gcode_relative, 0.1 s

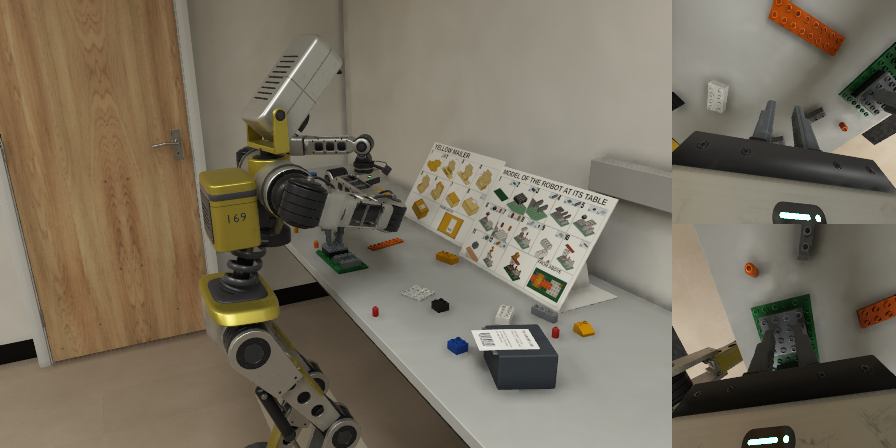R 287 228 55, 0 21 -98, 100 1 0, 27. L 440 331 113, -1 2 -100, -91 -42 0, 24. Base. Camera -290 -1291 644, 34 89 -32, 93 -37 -4

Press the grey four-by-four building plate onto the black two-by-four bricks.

T1 G91 G1 X-0.2 Y0.4 Z0.0 A0.0 B0.0 C0.0 S0.0
